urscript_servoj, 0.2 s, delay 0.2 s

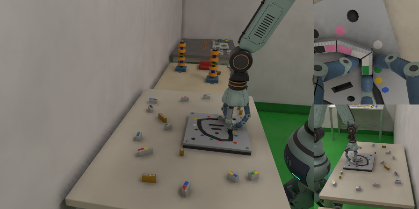R joints 18 4 142 0 26 -129, 247 -99 33, -3 -5 -100, -37 93 -3, 27, tips 0 -22 146, 19 11 146, -18 11 146. Torso joints 231. Base. Camera 574 731 484, -5 -91 -40, -100 5 0
servoj([0.3084, 0.0617, 2.4784, -0.0005, 0.4524, -2.2572])
rq_move(207)
set_thumb([0.000, -0.022, 0.146])
set_index([0.019, 0.011, 0.146])
set_middle([-0.018, 0.011, 0.146])
set_torso([0.231])
set_base([0.000, 0.000, 0.0000])

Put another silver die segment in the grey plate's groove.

servoj([0.3070, 0.0489, 2.4720, -0.0010, 0.4713, -2.2553])
rq_move(200)
set_thumb([0.000, -0.023, 0.146])
set_index([0.020, 0.012, 0.147])
set_middle([-0.020, 0.012, 0.146])
